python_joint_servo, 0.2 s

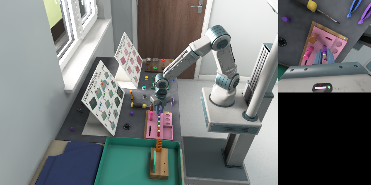R joints -47 27 -29 117 21 40 65, 463 174 77, 0 1 -100, -87 -50 -1, 15. Torso joints 469. Base. Camera 492 1189 1005, 7 -79 -61, -100 -9 0
arm.servo_j([-0.828, 0.471, -0.513, 2.047, 0.358, 0.703, 1.139])
arm.gripper.move(0.015)
torso.move(0.469)
base.move(0.000, 0.000, 0.000)

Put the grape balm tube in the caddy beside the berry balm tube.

arm.servo_j([-0.827, 0.474, -0.512, 2.048, 0.359, 0.699, 1.138])
arm.gripper.move(0.000)
